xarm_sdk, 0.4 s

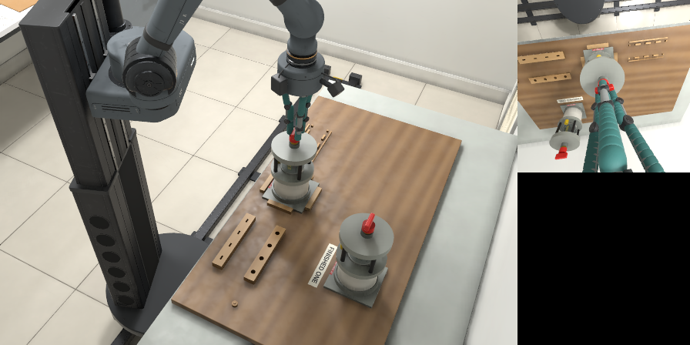R 445 -64 236, 0 0 -100, -28 96 0, 16. Base. Camera 482 -1013 1070, -9 69 -72, 99 13 0
arm.set_servo_cartesian([444.7, -64.4, 236.3, -179.7, 0.1, -163.7])
arm.set_gripper_position(109)
base.move(0.0, 0.0, 0.0)

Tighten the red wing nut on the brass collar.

arm.set_servo_cartesian([444.7, -64.5, 235.3, -179.7, 0.0, -163.6])
arm.set_gripper_position(303)
base.move(-0.1, -0.2, 0.0)
